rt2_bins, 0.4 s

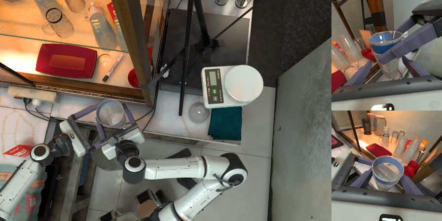R 470 -274 252, 83 -3 -56, -3 -100 0, 92. L 472 -259 205, 9 -93 -36, -100 -10 0, 114. Camera 225 -353 1136, 18 -10 -98, -50 -87 0

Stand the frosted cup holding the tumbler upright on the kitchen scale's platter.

0 98 70 142 133 128 95 77 125 177 148 128 128 128 28
